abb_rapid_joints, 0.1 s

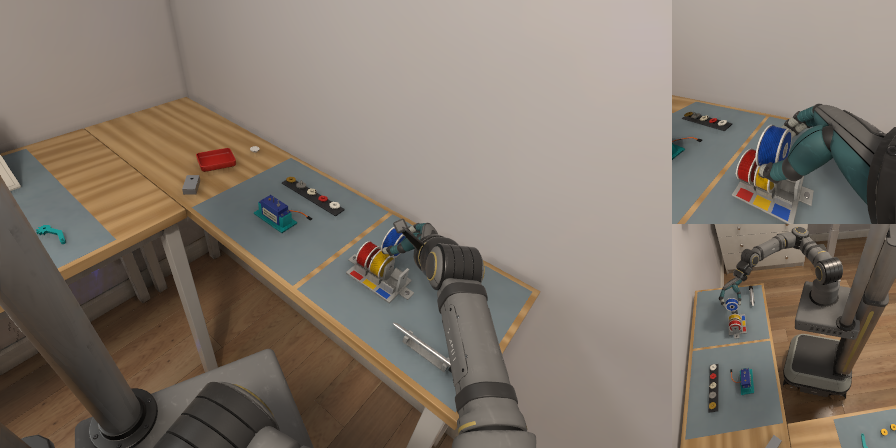R joints 55 86 98 117 102 -39 -125, 452 237 120, -27 67 -69, 93 38 0, 50, tips 14 7 105, 17 70 105, 3 69 105. Torso joints 461. Base. Camera 80 -181 629, 37 66 -66, 89 -44 6
MoveAbsJ [55.3,86.1,98.4,117.3,101.8,-39.2,-125.1], vmax, fine, tool0;
g_MoveTo 49.8;
Set_thumb [13.7,7.3,104.6];
Set_index [17.4,70.0,105.1];
Set_middle [3.2,69.4,105.3];
Set_torso [460.8];
Set_base [0.0,0.0,0.0];

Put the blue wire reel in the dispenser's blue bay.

MoveAbsJ [55.3,86.0,98.4,117.3,101.7,-39.2,-124.9], vmax, fine, tool0;
g_MoveTo 35.0;
Set_thumb [14.1,24.9,102.5];
Set_index [17.6,58.4,104.0];
Set_middle [3.6,63.1,104.2];
Set_base [7.4,-14.4,0.0];
